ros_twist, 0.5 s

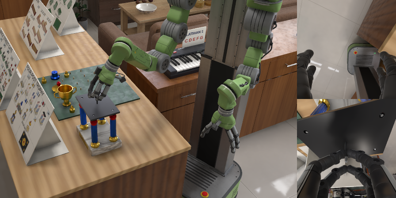R 611 -267 1013, 42 -28 -86, 56 83 1, 0, tips 18 -8 147, 18 8 147, -18 7 146, -18 -4 146. L 384 252 908, 0 0 -100, 0 -100 0, 126, tips 18 74 147, 18 -74 147, -18 -74 147, -18 74 147. Base. Camera 1532 731 1956, -65 -49 -58, -63 78 4

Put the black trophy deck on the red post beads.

right_twist: {linear: {x: 0.001, y: 0.000, z: -0.016}, angular: {x: 0.00, y: 0.00, z: 0.00}}
right_gripper: {position: 0.000}
right_thumb: {thumb_x: 0.000, thumb_y: 0.000, thumb_z: 0.000}
right_index: {index_x: 0.000, index_y: 0.000, index_z: 0.000}
right_middle: {middle_x: 0.000, middle_y: 0.000, middle_z: 0.000}
right_ring: {ring_x: 0.000, ring_y: 0.000, ring_z: 0.000}
left_twist: {linear: {x: 0.000, y: 0.000, z: 0.000}, angular: {x: 0.00, y: 0.00, z: 0.00}}
left_gripper: {position: 0.126}
left_thumb: {thumb_x: 0.000, thumb_y: 0.000, thumb_z: 0.000}
left_index: {index_x: 0.000, index_y: 0.000, index_z: 0.000}
left_middle: {middle_x: 0.000, middle_y: 0.000, middle_z: 0.000}
left_ring: {ring_x: 0.000, ring_y: 0.000, ring_z: 0.000}
cmd_vel: {linear: {x: 0.000, y: 0.000}, angular: {z: 0.000}}
